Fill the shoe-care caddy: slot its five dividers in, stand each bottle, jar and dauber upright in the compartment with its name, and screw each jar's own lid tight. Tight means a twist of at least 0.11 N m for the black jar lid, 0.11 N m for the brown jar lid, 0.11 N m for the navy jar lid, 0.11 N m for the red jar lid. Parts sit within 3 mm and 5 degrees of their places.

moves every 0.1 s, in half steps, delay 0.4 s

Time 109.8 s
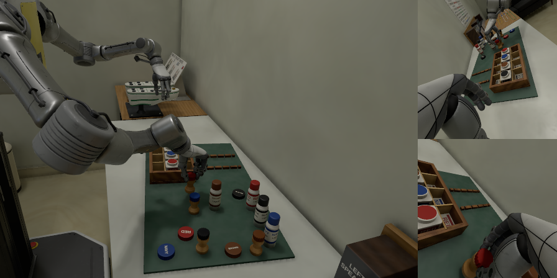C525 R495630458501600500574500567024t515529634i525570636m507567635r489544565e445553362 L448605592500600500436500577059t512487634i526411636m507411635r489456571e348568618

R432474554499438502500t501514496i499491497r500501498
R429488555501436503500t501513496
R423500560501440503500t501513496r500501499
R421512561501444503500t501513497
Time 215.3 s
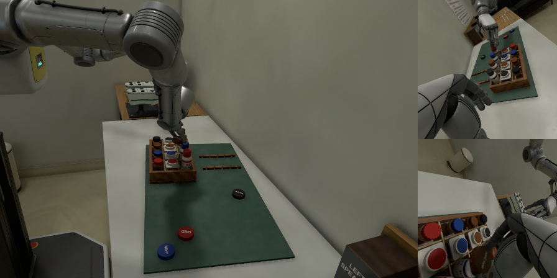C525 R477618503531590529431500573026t513520634i517575635m507548568r489547560e474515406 L448606593500600500436500577059t512487634i526411636m507411635r489456571e348568618

R489566513502496501500t500515497
R497550501502498501500t500515498
R499526496t500515498
Rt500510499i501490498
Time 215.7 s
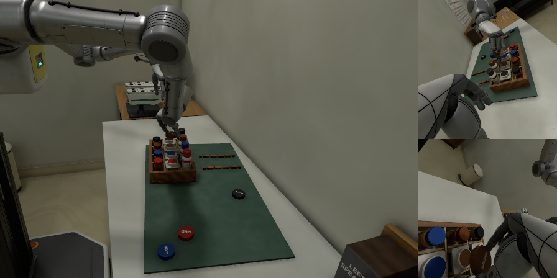C525 R470624518526591533421501561026t513520634i516575636m507548568r489547560e476517422 L448606593500600500436500577059t512487634i526411636m507411635r489456571e348568618

Rt500506499i501494499
Rt500507499m500500501r500499501
R499500497t500507499m500500502
Rt500507499i500494499r500499502
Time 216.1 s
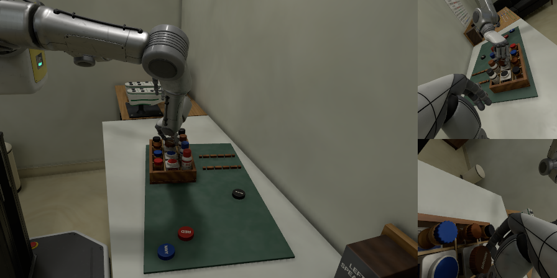C525 R470632519525591534420500560026t513520634i516575636m507548568r489547560e476527425 L448605592500600500436500577059t512487634i526411636m507411635r489456571e348568618

R497500501t500507499
R495504509t500507499
R494508511t500507499
R496508505t500507499
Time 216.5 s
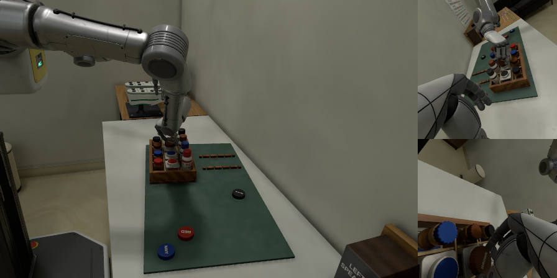C525 R469633519526591534420500560027t513519634i517576636m507548569r489546562e475528425 L448606593500600500436500577059t512487634i526411636m507411635r489456571e348568618

R500506500t500507499
R499506496t500507499
R499506496t500507499m500500501
R499504497t500507499
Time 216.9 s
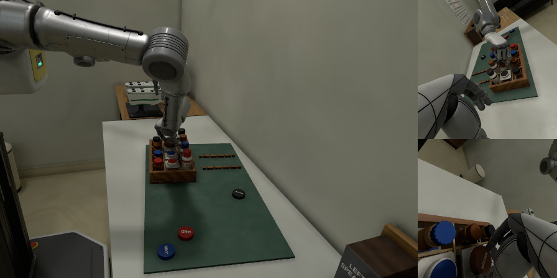C525 R469634521525591534420500560027t513519634i516576636m507548570r489546562e475529427 L448606593500600500436500577059t512487634i526411636m507411635r489456571e348568618

R498502499t500507499
Rt500507499
Rt500507499
Rt500509499i501492498m500500499
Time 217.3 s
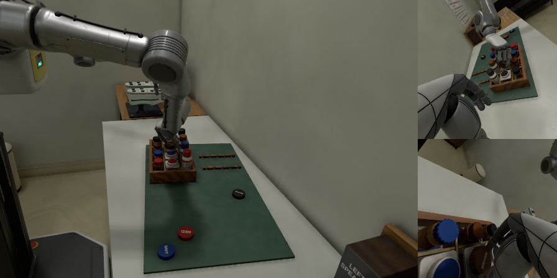C525 R469636521526591534420500560027t513519634i516576636m507548570r489546562e475530427 L448605593500600500436500577059t512487634i526411636m507411635r489456571e348568618

Rt500510499i501491498r500500499
R498500499500512500500t500510499m500500498r500501498
R498502499500534500500t500508499i501494499m500500499r500501499
R497502501500556500500t500510499i501492499
R498502499500572500500t500511498i501491498e477590439
R500500500501586498500t500513498i502489498m500500499r500500499e468608448
R502500501501598498500t500514498i502488497
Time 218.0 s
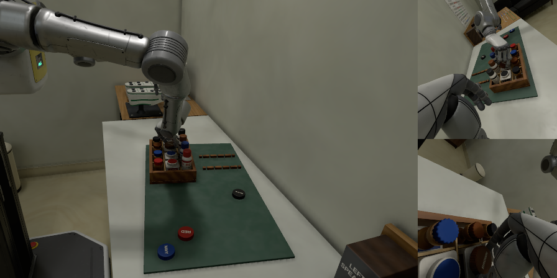C525 R469636522528591532424500565027t513519634i516575635m507548569r489546561e475533424 L448606593500600500436500577059t512487634i526411636m507411635r489456571e348568618

R503500503503604499500t500515498i502486497
R503500503501606496500t500515498e452608534
R503500503501602496500t500515497
R504500501499594496500t500515497e457574572
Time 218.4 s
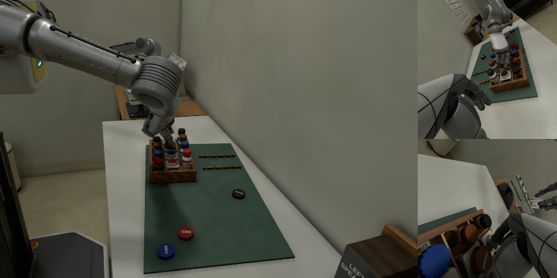C525 R469636521538591516459501591026t514520634i516576635m507548569r489547561e471547415 L448605592500600500436500577059t512487634i526411636m507411635r489456571e348568617

R503500499499582497500t500515497
R503500499499570497500t500514498
R501500498499550497500t500514498
R499500497499526497500t500514498
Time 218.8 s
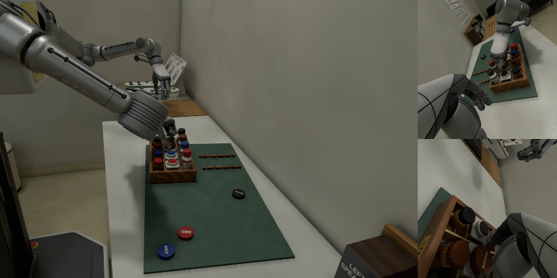C525 R470636521538591484538500592026t514520634i516575635m507548568r489547560e460572423 L448605593500600500436500577059t512487634i526411636m507411635r489456571e348568617

Rt500514498
Rt500514498
Rt500514498
R501498498t500507499i501493499
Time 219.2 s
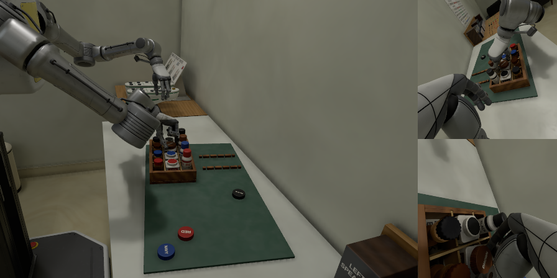C525 R471636521529591470572500570026t514520634i516575635m507548568r489547560e455579431 L448606593500600500436500577059t512487634i526411636m507411635r489456571e348568617

Rt500499500i500499500
Ri500501500
hold
Rt500500499i500501500
Rt500499500i500501500
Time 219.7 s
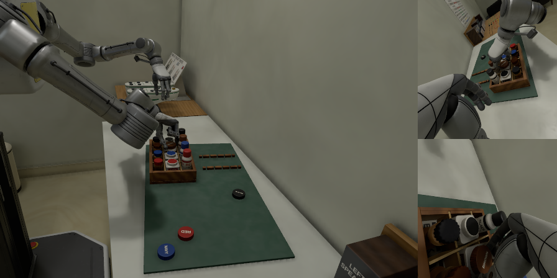C525 R471636521528591469574500567027t513519634i516576636m507548568r489547560e454579433 L448605593500600500436500577059t512487634i526411636m507411635r489456571e348568617

R499496497t499496500i500505500m500500501r500500501
R499492497t499495500i500508500m500499506r500498505
R499488497500488500500t500497500r500497507e513484492
R497484497500466500500t500501500m500500507r500497507e528468470
R496486494500444500500m500500506r500499506e535456449
R496492492500428500500t500502500m500500505e538446435
R497496490500414500500e539434427
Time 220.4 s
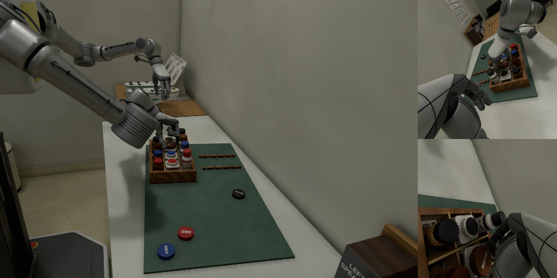C525 R471636521528591469574500567034t513515634i516582636m507548570r489546562e454579433 L448606593500600500436500577059t512487634i526411636m507411635r489456571e348568617

R495498490501402503500t500501500m500500502r500500501e541420427
R495498490501396503500e542406441
R496496488501394503500e543392469
R498496489501398504500e543380505
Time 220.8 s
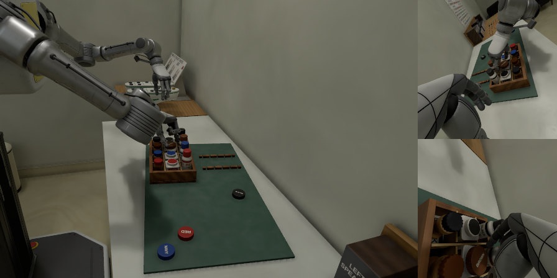C525 R471634521538590480547500589035t513515634i516585636m507547578r489543570e460571424 L448605593500600500436500577059t512487634i526411636m507411635r489456571e348568617

R499496491501406504500e538378535
R501496492501420504500
R503496492501432504500
R503494492499452504500
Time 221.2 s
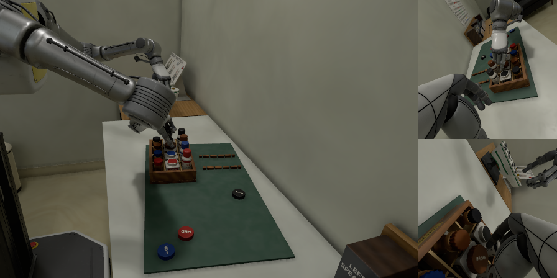C525 R470634521543590509477501597034t513516634i516585636m507547580r489543571e469553413 L448605592500600500436500577059t512487634i526411636m507411635r489456571e348568618

R502496494499476502500
hold
hold
hold
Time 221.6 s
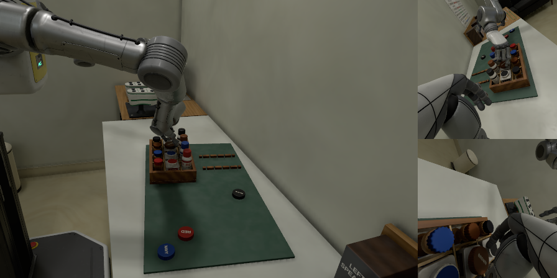C525 R469633520530590531427501568034t513516634i516585636m507547580r489543571e475531422 L448606593500600500436500577059t512487634i526411636m507411635r489456571e348568618

hold
hold
hold
hold
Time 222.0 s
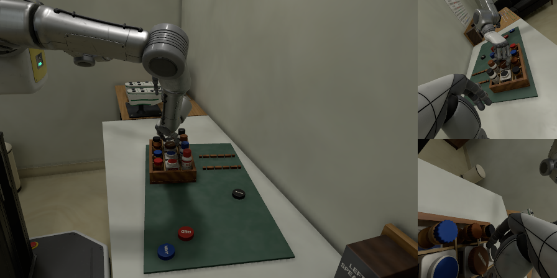C525 R469633520526590534420500560034t513516634i516585636m507547580r489543571e476527426 L448605592500600500436500577059t512487634i526411636m507411635r489456571e348568618

R497506497i500498500
R495512496t500504500i500495500
R494514498i500495500
R496508499i500495500
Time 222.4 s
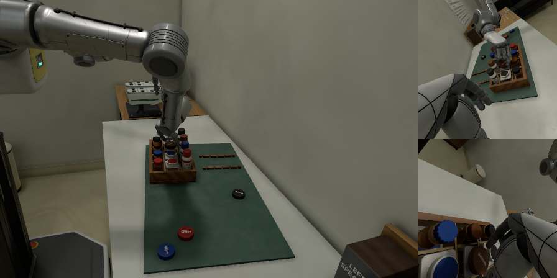C525 R469633520526591534420500560034t513516634i516585636m507547580r489543571e476527426 L448606593500600500436500577059t512487634i526411636m507411635r489456571e348568618

Rt500503500i500499500
R499500497
Rt500499500i500498500
R499500497500504500500t500504500i501492499m500500499r500500499
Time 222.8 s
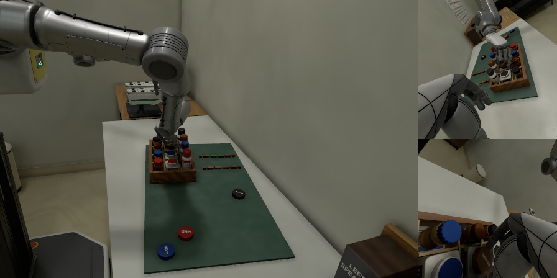C525 R469636520525591534420500560029t513519634i516581636m507547580r489543571e475529426 L448606593500600500436500577059t512487634i526411636m507411635r489456571e348568618

R496500499500522500500t500510499i501487498m500500496r500500497
R496502501500546500500t501514498i502485497
R496502501500566500500t501514497m500500497r500500497e477596428
R494500500500578500500t501516497i501485497m500500497r500500497
R495500502501590498500t501515497i501485497m500500497r500500497e452634451
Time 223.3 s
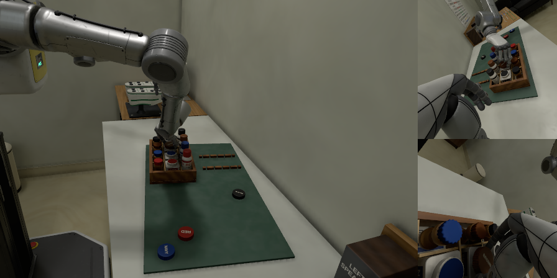C525 R469636520527591532424500565027t514520634i516579635m507547579r489543570e475531424 L448606593500600500436500577059t512487634i526411636m507411635r489456571e348568617

R497500503501602496500t501515497m500500497r500500497e444636484
R498500506501608496500t501515497m500500497r500501497
R500500506501606496500t501515497m500500497r500501497
R500500506501598496500t501515497m500500497r500501497e449588571
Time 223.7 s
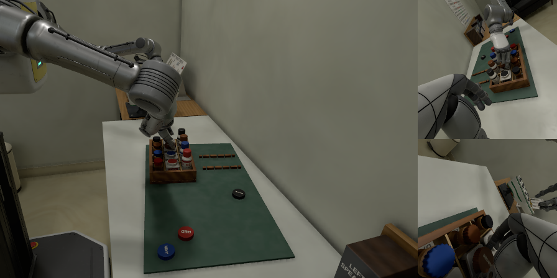C525 R469636520538591517459501591026t514521634i516578635m507547575r489543566e471546414 L448605592500600500436500577059t512487634i526411636m507411635r489456571e348568617

R502500507501588498500t501515497m500500497r500501498
R502500505499574497500t500515497m500501498
R499500502499560497500t501515497m500501498r500502499
R498498499499536497500t501515497
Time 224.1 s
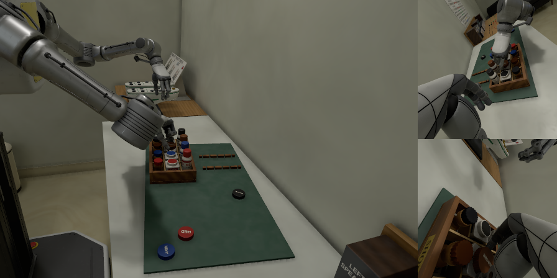C525 R469636520538591484538500592025t514521634i516578635m507547570r489544562e458575419 L448605593500600500436500577059t512487634i526411636m507411635r489456571e348568617

R498498499499516497500t500515497
Rt500515498
Rt500515498
Rt500511498i502489498
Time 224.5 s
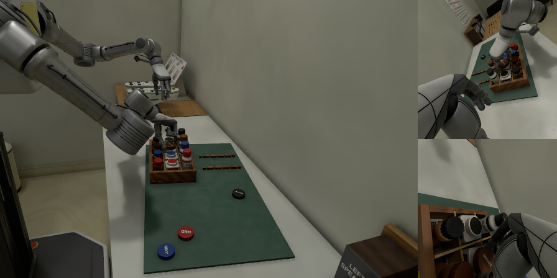C525 R469636521528591470573500568026t514521634i516578635m507548568r489546560e451584431 L448606593500600500436500577059t512487634i526411636m507411635r489456571e348568617

Rt500504499i501496499
Rt500500499i499500500
Rt500499500i499500500
Ri500501500
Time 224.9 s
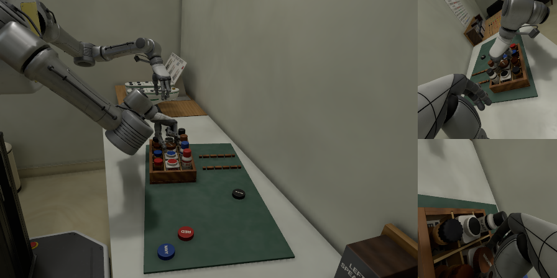C525 R469636521528591469574500567026t514521634i516578635m507548568r489547560e450584432 L448605592500600500436500577059t512487634i526411636m507411635r489456571e348568617

R499496497t500499500
Rt500497500i501503500
R499496497t499496500i500506500m500499504r500499503
R499492497500496500500i500505500m500499506r500499506
R497486497500476500500t500499500i500502500m500500506r500499506e523478478
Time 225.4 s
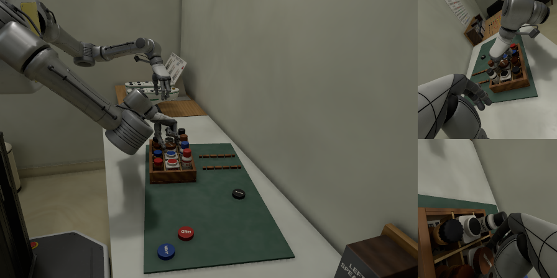C525 R469636521528591469574500567029t513519634i515580635m507548568r489547560e450584432 L448606593500600500436500577059t512487634i526411636m507411635r489456571e348568617

R496484494500454500500t500501500m500500507r500499506e535462455
R495488490500434500500t500501500m500500506r500498505e542450436
R496494488500422500500m500499505e543440426
R496498488501410503500r500499502e545426422
